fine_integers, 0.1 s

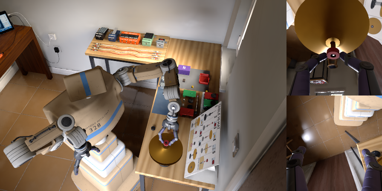R 247 -244 334, 0 0 -100, 0 100 0, 126, tips 0 -74 146, 0 74 147. L 462 138 218, 15 -45 -88, 95 30 1, 26, tips 0 19 146, 0 -23 146. Base. Camera 811 -486 1467, -41 50 -76, 79 62 -2
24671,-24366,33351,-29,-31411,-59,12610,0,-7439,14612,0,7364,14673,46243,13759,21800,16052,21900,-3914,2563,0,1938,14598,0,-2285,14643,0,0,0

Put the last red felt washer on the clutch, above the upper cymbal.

24672,-24361,33351,-30,-31410,-47,12610,0,-7436,14613,0,7360,14675,46273,13728,21469,16056,21903,-3914,1094,0,1665,14469,0,-1742,14530,5,-9,-5
